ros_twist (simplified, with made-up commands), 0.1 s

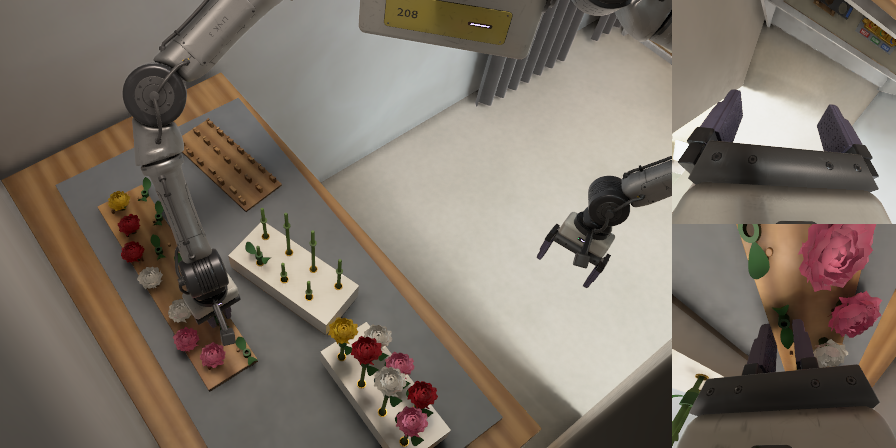R 493 -337 890, 0 0 -100, 74 -67 0, 23. L 253 338 956, 31 -14 -94, -42 -91 0, 94. Base. Camera 1001 1 2131, -53 -10 -84, -22 98 2

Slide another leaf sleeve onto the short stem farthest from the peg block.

right_twist: {linear: {x: 0.000, y: 0.000, z: -0.040}, angular: {x: 0.00, y: 0.00, z: -0.04}}
right_gripper: {position: 0.023}
left_twist: {linear: {x: 0.000, y: 0.000, z: 0.000}, angular: {x: 0.00, y: 0.00, z: 0.00}}
left_gripper: {position: 0.094}
cmd_vel: {linear: {x: 0.000, y: 0.000}, angular: {z: 0.00}}
